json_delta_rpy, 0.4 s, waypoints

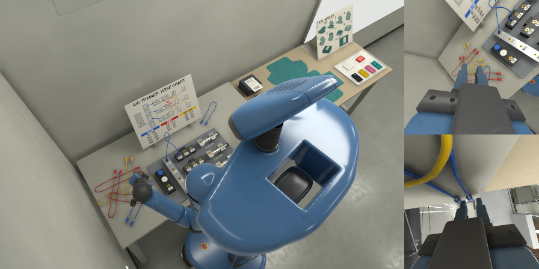R 217 -582 29, -79 3 -61, -4 -100 0, 24. L 430 282 300, 61 -30 -74, -79 -37 -50, 22. Base. Camera -149 500 1586, 36 -39 -85, -70 -72 4

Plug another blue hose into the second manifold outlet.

{"right": {"position": {"x": 0.0, "y": 0.0, "z": -10.0}, "rotation": {"roll": 0.0, "pitch": -0.2, "yaw": 0.0}}, "left": {"position": {"x": -0.3, "y": 0.1, "z": -0.7}}}
